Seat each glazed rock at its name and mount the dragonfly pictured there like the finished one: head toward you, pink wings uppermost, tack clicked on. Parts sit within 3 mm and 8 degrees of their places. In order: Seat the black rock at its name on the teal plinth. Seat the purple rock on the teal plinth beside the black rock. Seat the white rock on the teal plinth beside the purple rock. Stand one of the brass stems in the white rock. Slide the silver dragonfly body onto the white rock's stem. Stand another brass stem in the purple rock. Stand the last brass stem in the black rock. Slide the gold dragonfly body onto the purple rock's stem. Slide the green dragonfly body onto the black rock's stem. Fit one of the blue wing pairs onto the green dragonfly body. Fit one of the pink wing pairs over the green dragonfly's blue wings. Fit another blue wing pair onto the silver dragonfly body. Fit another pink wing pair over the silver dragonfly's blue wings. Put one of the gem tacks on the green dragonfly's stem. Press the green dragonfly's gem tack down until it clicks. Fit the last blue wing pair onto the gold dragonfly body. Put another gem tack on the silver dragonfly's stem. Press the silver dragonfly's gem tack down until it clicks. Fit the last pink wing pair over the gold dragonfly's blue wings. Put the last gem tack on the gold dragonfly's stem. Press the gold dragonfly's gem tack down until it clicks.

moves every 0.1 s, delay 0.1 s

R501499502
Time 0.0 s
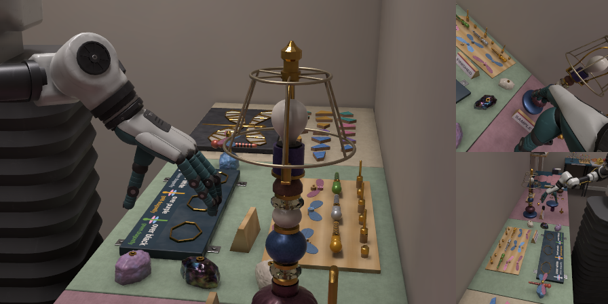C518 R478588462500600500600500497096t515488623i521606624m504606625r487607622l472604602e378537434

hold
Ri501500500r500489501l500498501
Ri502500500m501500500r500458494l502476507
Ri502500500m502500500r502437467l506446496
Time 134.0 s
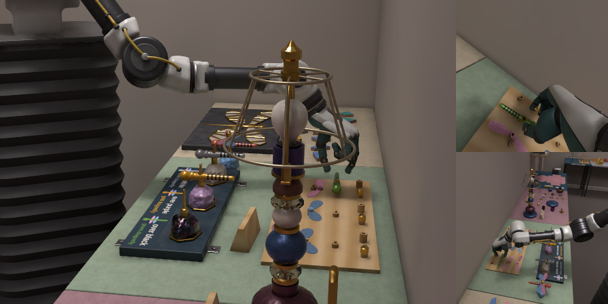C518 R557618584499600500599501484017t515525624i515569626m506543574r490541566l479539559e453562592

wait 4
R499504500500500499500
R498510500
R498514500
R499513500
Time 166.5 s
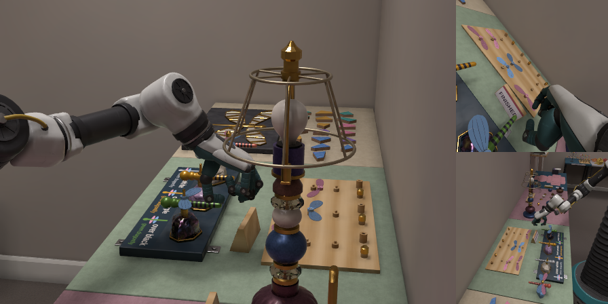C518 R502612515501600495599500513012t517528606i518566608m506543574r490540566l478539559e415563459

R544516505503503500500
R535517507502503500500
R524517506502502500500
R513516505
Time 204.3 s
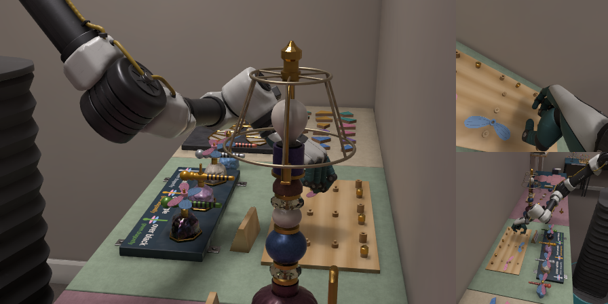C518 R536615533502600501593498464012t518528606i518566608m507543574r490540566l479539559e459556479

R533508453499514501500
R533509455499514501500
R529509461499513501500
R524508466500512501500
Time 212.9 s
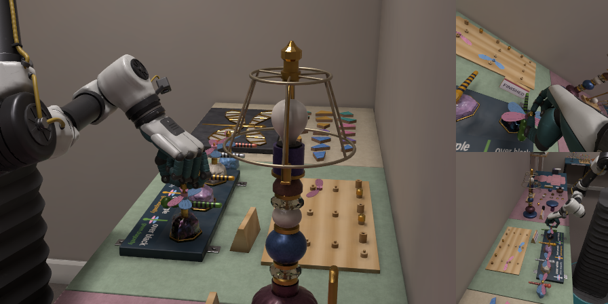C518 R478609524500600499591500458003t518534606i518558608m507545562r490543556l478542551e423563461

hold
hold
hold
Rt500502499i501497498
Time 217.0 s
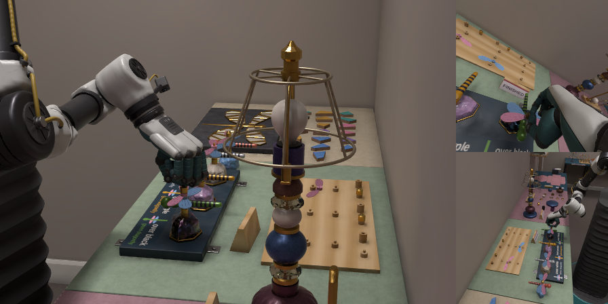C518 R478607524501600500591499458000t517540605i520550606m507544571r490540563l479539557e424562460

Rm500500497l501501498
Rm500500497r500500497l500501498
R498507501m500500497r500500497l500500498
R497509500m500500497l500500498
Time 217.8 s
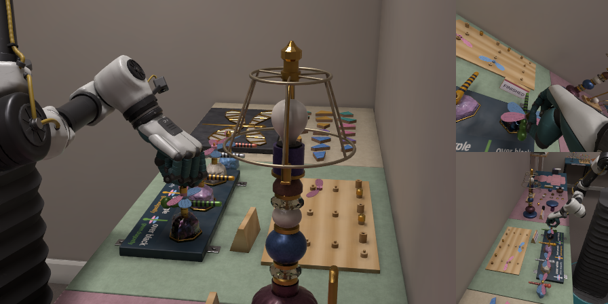C518 R477608524502600501591499459000t517541604i520551605m507544564r490541557l478541552e422563460

Ri505477483
Rr499502499
hold
hold
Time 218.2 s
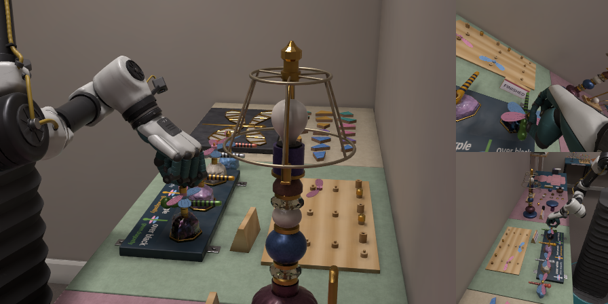C518 R477608524502600501591499459000t518541604i520551605m507545563r490542556l478542551e422563460

R498509499
R499503499
R500497500
R500491500
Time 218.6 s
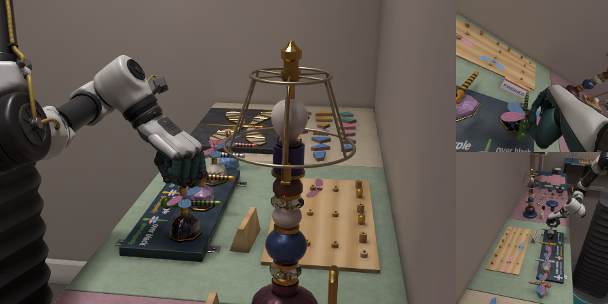C518 R477608524501600501591499458000t518541604i520551606m507545563r490543556l478542551e423562460

R500487501t505525481i506477481
R499486501i505479481
R498490502t504522485i504482485
Rt504519487i504484487m499500501r500500501l501499501
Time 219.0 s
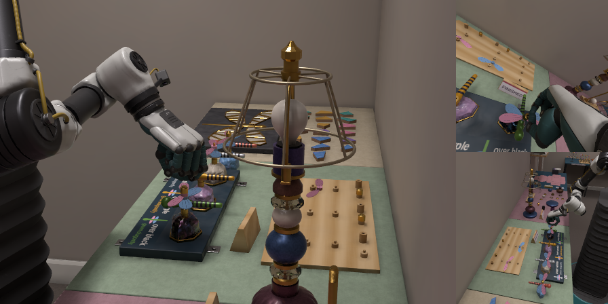C518 R478603524500600500591500458000t517541606i520550607m507545563r490543556l478542551e427561459

R499499502i504483487
Rt504520486m500500502r500500501
Rt504521485i505483485m500500499r500501499l500500499
Rt503517488i504486489m500501497r500501498l500501498
Rt502513490i503489491
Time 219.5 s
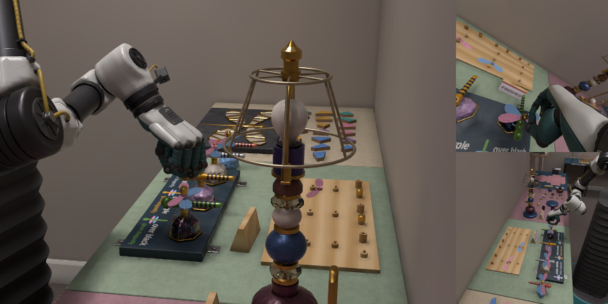C518 R477603524500600500591500458000t517541606i519550608m506545564r490543556l478541551e427561459

Rt502509493i503492494m500501497r500501498l500501498
Rt501506495i502495496m500501497r500501498
R501499502t501504496i502498497m500500498
R507498505t500497499i500505499m500499503r500499502l500499501
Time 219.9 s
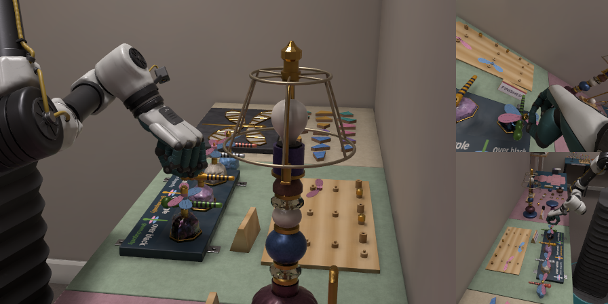C518 R477603524500600500591500458000t517541605i521550607m506546559r490544554l478542549e427561459

R515499508t499486502i496516502m500496508r500497506l501498504
R526504512500501500500t499480502i496523502m500499510r500497510l501497510
R535510515t499483501m500499511
R543514519500502500500i498509500m500501507
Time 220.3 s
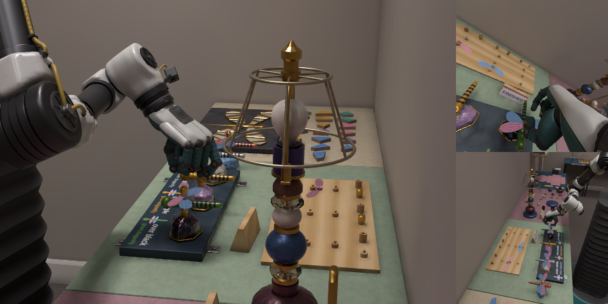C518 R485604527500600500591500458016t516525607i518569608m506543568r490541562l479539556e438559462

R547517521t500498500m500500505r500500502
R548520522500502499500i499499500m500500502r500500502
R548521521
R547522521500502499500
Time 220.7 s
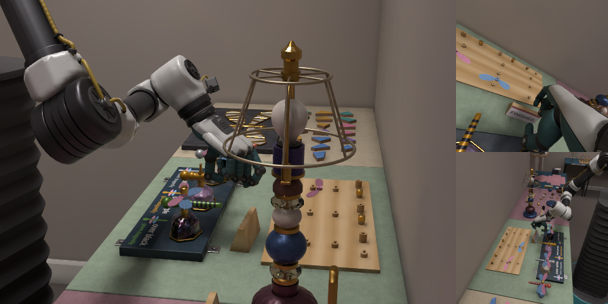C518 R505612535500600500589500455023t516521607i517573608m506543574r490540565l479539559e446563475

R545522519t500501500i500499500
R540521517500501500500
R533520514500501500500
R522516511500501499500t500501500i500499500
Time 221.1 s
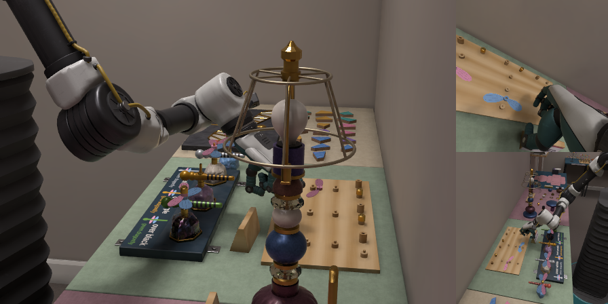C518 R523621542499600500588501453021t516522607i517572608m506543575r490540566l479539559e450566492

R513512507
R505506503
hold
hold
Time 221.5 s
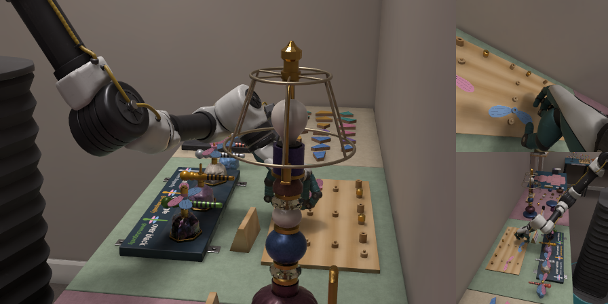C518 R528626544500600500588500453020t516522607i517571608m506543575r490541566l479539559e450567497

R498499500
hold
hold
hold
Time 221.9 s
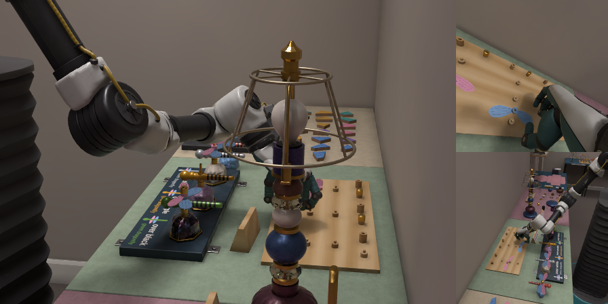C518 R528626544500600500588500453020t516522607i517571608m506543575r490540566l479539559e450567497

R498499499
hold
R499498500
hold
hold
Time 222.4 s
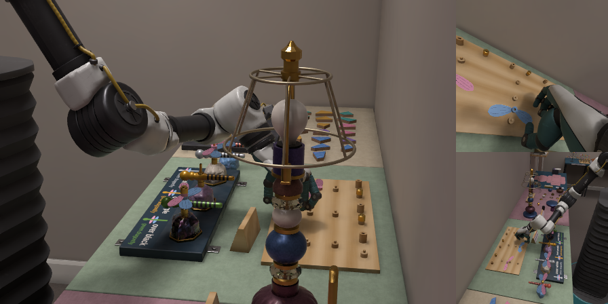C518 R528626544500600500588500453020t516522607i517571608m506543575r490541566l479539559e450567496

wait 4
R499499500
R499504500
R499509499
R499512499
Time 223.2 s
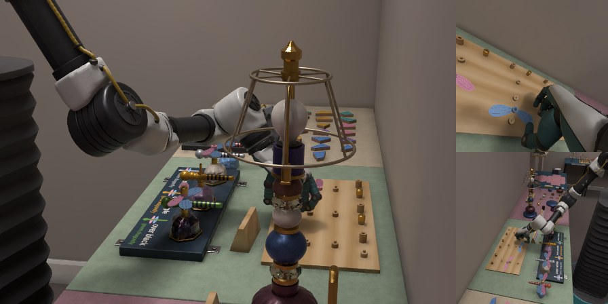C518 R528628543500600500588500453020t516522607i517571608m506543575r490541566l479539559e450568497

R499512500
R499510500
R499506501
R499502501
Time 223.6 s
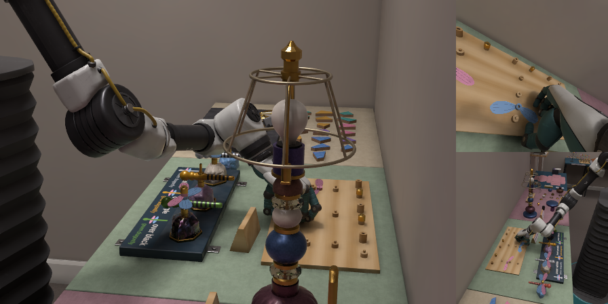C518 R528633543500600500588500453020t516522607i517571608m506543575r490541566l479539559e448569499

hold
hold
Rt501504500i501495500
hold
Rt501504500
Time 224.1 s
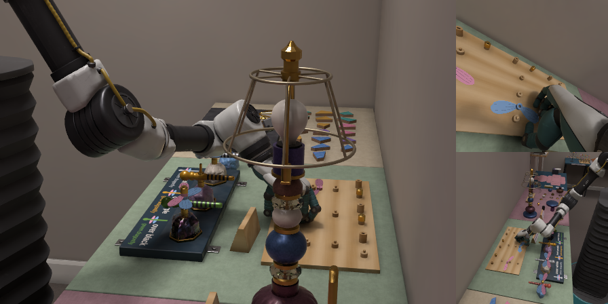C518 R528633543500600500588500453017t517524607i517569607m506543575r490541566l479539559e448569499

Ri500496501
Rt500502500i500496501
Rt500502500i500495500
Rt500503500i500495500
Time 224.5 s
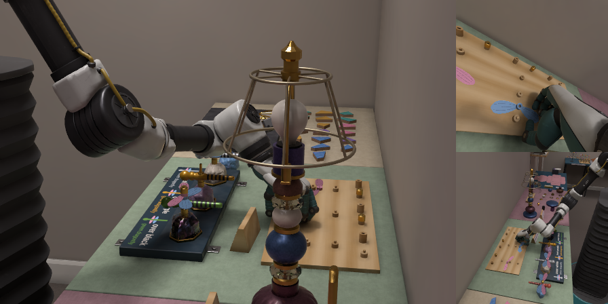C518 R528633543500600500588500453011t517527607i518564608m506543575r490540566l479539559e448569499

Rt500504500i500495500
Rt500500499i500499500
R499500500t500502498i500498498m500500498r500500499l500500499
Rt501503498i501497498m500500497r500500497l501500497
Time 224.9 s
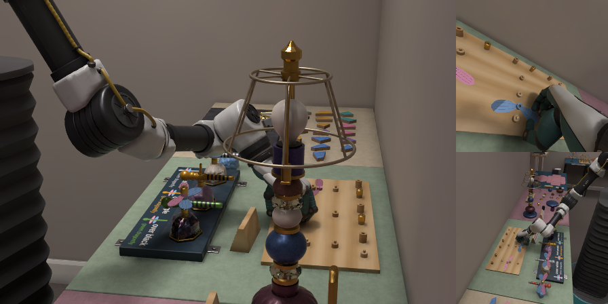C518 R528633543500600500588500453009t517528607i518561608m506543574r490540566l479539559e448569499

Rt501504499i501496499m500500497
Rt500503499m500500497r500500497
Rm500500497r500500497l500500498
hold
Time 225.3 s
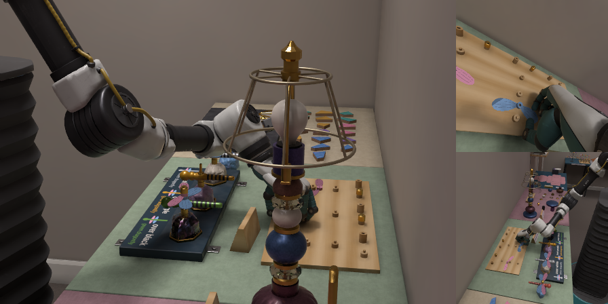C518 R528633543500600500588500453008t518530607i518562608m506543570r490540562l479539556e448569499

Rm500500497r500500497l500500498
R499497500
R499492500m500500497r500501498l500501498
R500487500
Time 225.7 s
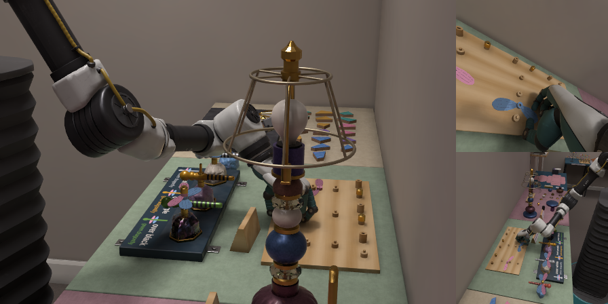C518 R527633543500600500588500453008t518530607i518562608m506543567r490540559l479539554e448569499

R500484501
R499481501500499500500i500495497m500501498r500501499l500501499
R497477501500497500500
R495473503500493500500
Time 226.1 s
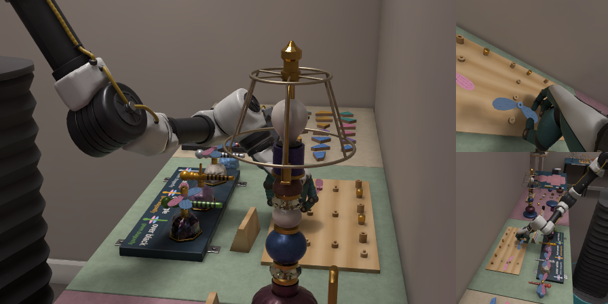C518 R527625544500600500589500454008t518530607i518562608m506544564r490542558l478541552e450567495

R492471506500488500500
R489472509500484500500
R488477510500482500500
R487481510500480500500
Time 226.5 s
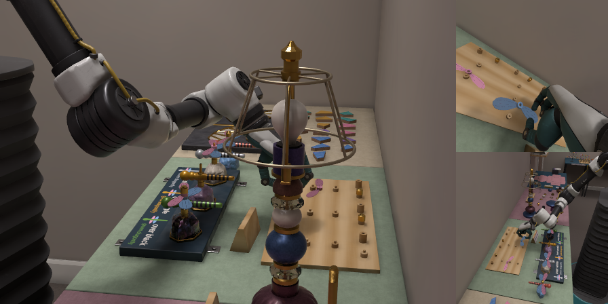C518 R524615547501600500596500473008t518530607i518562608m506544564r490542558l478541552e452564487

R487485510500479501500
R488487510500479501500
R488489510500480500500
R488490509500480500500
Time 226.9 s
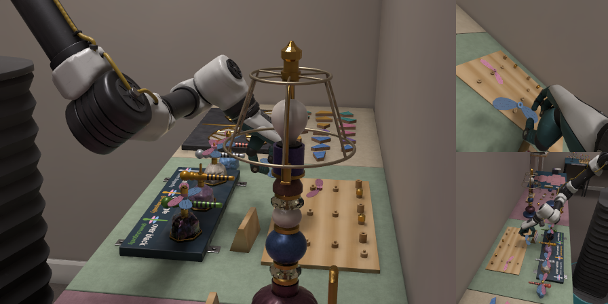C518 R519610550500600500600500502008t518530607i518562608m506544564r490542558l478541552e454559479

R488491508501480500500
R489492508501480500500
R489493509500480500500
R489494509500479500500
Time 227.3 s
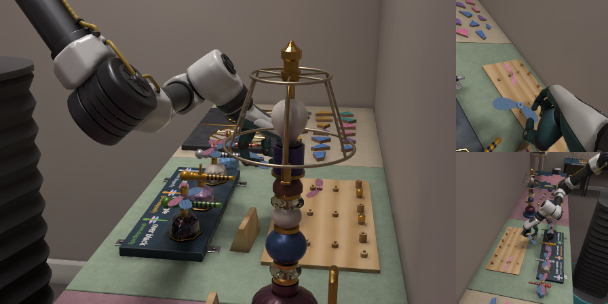C518 R515607554500600500595500530008t518530607i518562608m506544564r490542558l478541552e457553472

R489494508500480500500
R489495507500480501500
R489495508501480501500
R489495508501480500500t498502498
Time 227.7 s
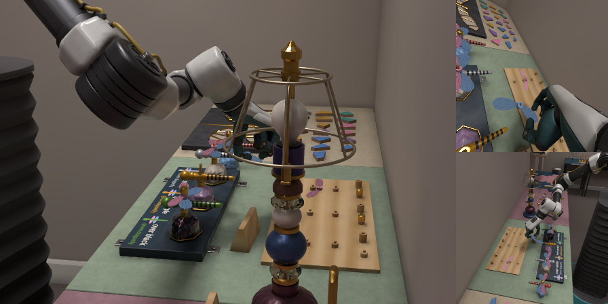C518 R510605556500600501583500556008t518530607i518562608m506544564r490542558l478541552e462545467

R489495508500480500500
R490496508500479500500
R490496507500479501500
R490496507501480501500
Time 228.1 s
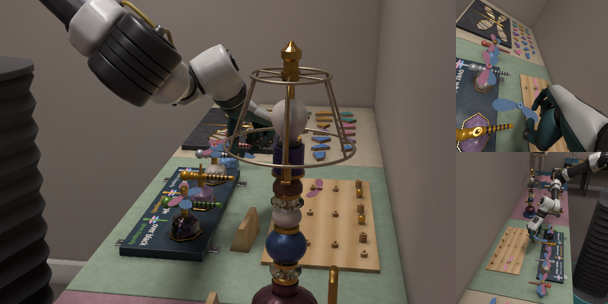C518 R506604559499600501563500578008t517530607i518562608m506544564r490542558l478541552e468536465

R490497507500480500500
R491497506500480500500
R491497506500480500500
R491497506500480501500
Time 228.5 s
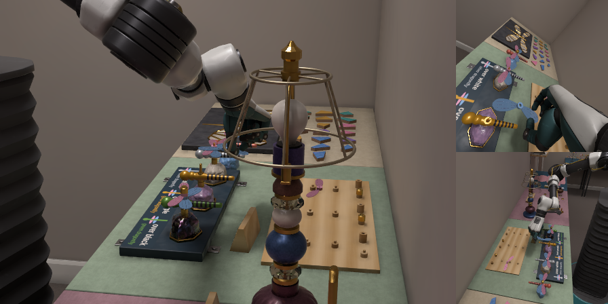C518 R503603561499600500538500592008t517530607i518562608m506544564r490542558l478541552e472529466

R490497506500480501500
R491497506500480500500
R491498506500480500500
R491498505500479500500
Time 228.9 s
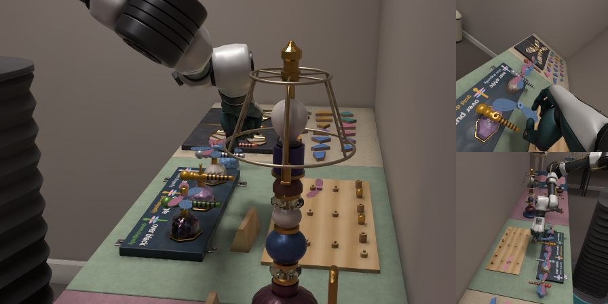C518 R500603564499600500515500599008t517530607i518562608m506544564r490542558l478541552e475526467

R491498504500479500500
R491498504500480500500
R491498505500480501500
R491498505500479501500
